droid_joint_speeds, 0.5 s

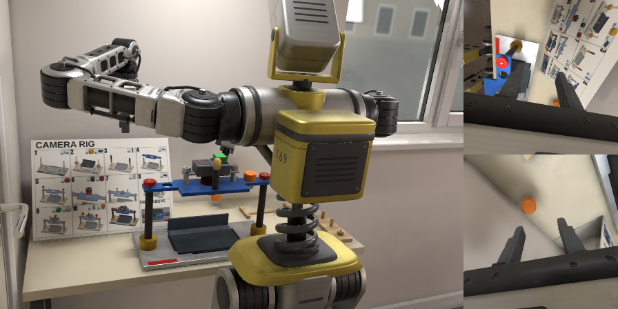R joints 81 10 -96 53 -88 69 158, 576 -36 163, 8 16 -98, -91 42 0, 53. L joints 101 63 -88 100 -83 101 -53, 436 322 352, 0 0 -100, 100 -1 0, 50. Torso joints 478. Base. Camera -772 477 668, 88 -36 -30, -35 -93 8

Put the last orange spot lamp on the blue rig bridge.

[-0.29, -0.12, 0.00, -0.39, -0.11, -0.50, 0.33, 0.52, 0.00, 0.00, 0.00, 0.00, 0.00, 0.00, 0.00, 0.55, 0.000, 0.000, 0.000, 0.000]
